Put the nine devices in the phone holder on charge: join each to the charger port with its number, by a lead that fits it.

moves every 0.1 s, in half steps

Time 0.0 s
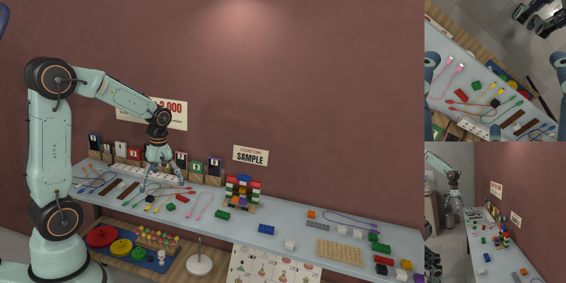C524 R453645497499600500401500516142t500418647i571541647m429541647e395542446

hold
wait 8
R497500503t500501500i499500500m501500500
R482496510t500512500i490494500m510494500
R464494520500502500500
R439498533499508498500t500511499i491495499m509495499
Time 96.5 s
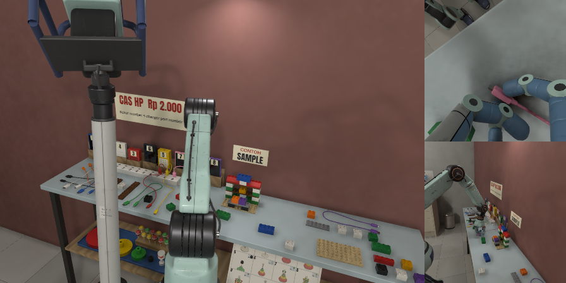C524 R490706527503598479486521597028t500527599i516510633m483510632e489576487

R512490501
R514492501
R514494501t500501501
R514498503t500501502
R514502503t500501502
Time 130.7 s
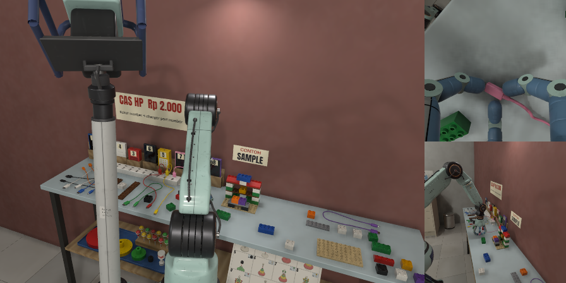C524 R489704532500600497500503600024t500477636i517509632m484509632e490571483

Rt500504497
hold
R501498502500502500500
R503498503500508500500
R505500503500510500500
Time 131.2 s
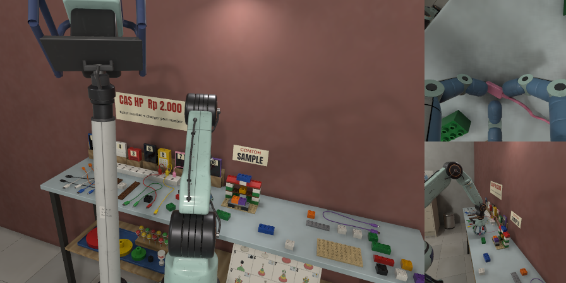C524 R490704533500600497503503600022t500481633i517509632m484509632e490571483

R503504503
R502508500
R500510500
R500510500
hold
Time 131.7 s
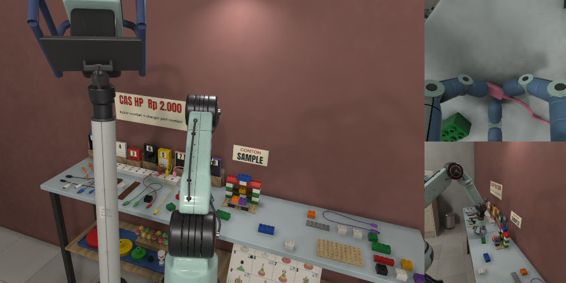C524 R490706533500600497505503600021t500482631i517509633m484509632e491572484

hold
Rt500497502
hold
Rt500496503
Rt500497503i495497502m505497502
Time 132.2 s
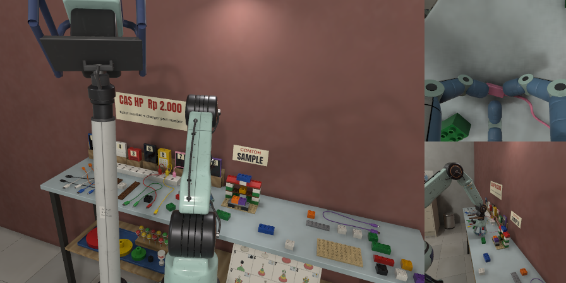C524 R490706533500600497505503600021t500482631i517509633m484509632e491573484

Ri494497500m507497499
Ri491495494m509495494
Ri491496493m509495493
Ri493497494m509495493
Ri493500496m509496493
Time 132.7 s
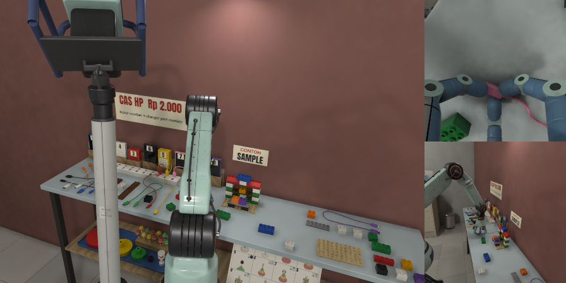C524 R490706533500600497505503600016t500481632i514506632m488506632e491572484

hold
Ri493501497
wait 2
Rt500499502i495501498m506498496
Rt500500501i499500499m502499499
Rt500498500i501501500m499501500
hold
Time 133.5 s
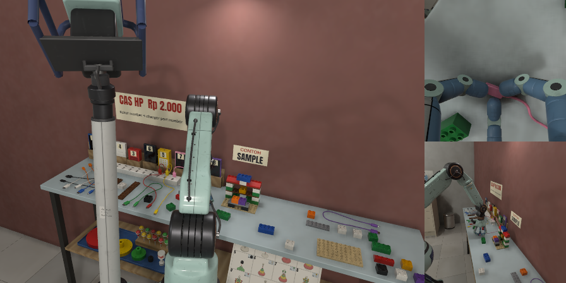C524 R490706533500600497505503600016t500482631i515506632m488506632e491573484

R500496500
R500488498i501500500
Rt500500501
Rt500502500i502502500m497502500
Rt500502501m497503501
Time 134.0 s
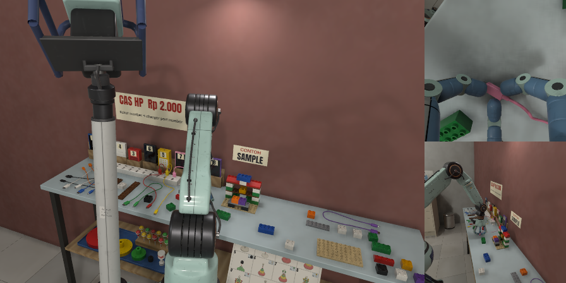C524 R490704533500600497505503600019t500481632i516507632m486507632e491572483

hold
Rt500500501i500502501
Ri500501500
hold
hold
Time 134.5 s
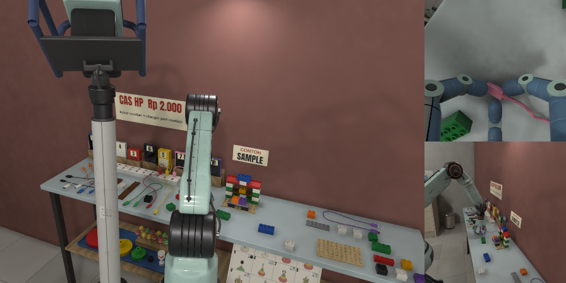C524 R490704533500600497505503600021t500481633i517509632m484509632e491572483

Ri500501500
R500500500500502500500
R504502501500504500500
R506506499500504500500
R504510499
R502510500
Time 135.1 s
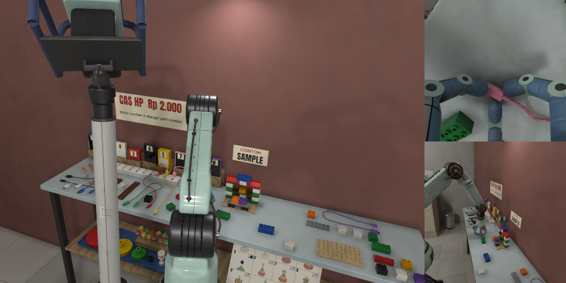C524 R491705533500600497508503600021t500482632i517510632m484509632e491572484

R500510502
R500512500
R500510500t500498502
Rt500496504
Rt500495505
hold
Ri495497501m505497501
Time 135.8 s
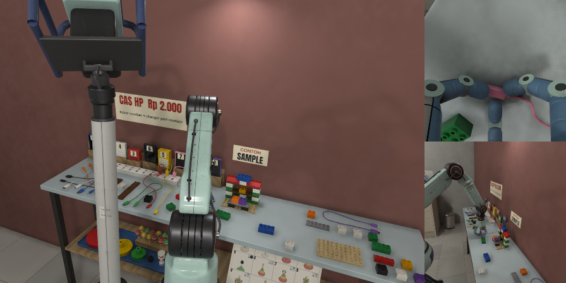C524 R491706533500600497508503600020t500483629i517510633m484509632e491573484

Ri494497500m507496498
Rt500495506i491495494m509495494
Ri491495493m509495493
Rt500495505i491496494m509496493
Ri492499496
